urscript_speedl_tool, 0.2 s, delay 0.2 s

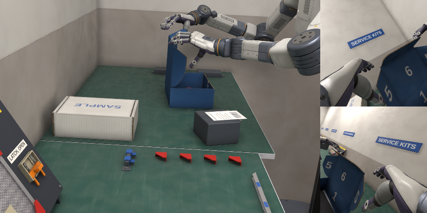R 77 283 1781, -37 74 -56, -66 -64 -40, 94, tips 15 -7 124, 21 101 125, 4 102 125, -13 101 122, -28 101 104. L 99 294 1443, -63 65 42, 64 74 -20, 94, tips 15 8 124, 21 -101 125, 4 -101 125, -13 -102 121, -28 -101 104. Camera 520, 2 33 94, 100 -5 0

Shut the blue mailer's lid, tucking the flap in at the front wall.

speedl(in_tool([0.004, 0.031, 0.053, -0.23, -0.22, -0.64]), a=5) # right
rq_move(5) # right
set_thumb([0.000, 0.000, 0.000]) # right
set_index([0.000, 0.000, 0.000]) # right
set_middle([0.000, 0.000, 0.000]) # right
set_ring([0.000, 0.000, 0.000]) # right
set_little([0.000, 0.000, 0.000]) # right
speedl(in_tool([-0.002, -0.031, 0.042, 0.09, 0.01, 0.65]), a=5) # left
rq_move(6) # left
set_thumb([0.000, 0.000, 0.000]) # left
set_index([0.000, 0.000, 0.000]) # left
set_middle([0.000, 0.000, 0.000]) # left
set_ring([0.000, 0.000, 0.000]) # left
set_little([0.000, 0.000, 0.000]) # left
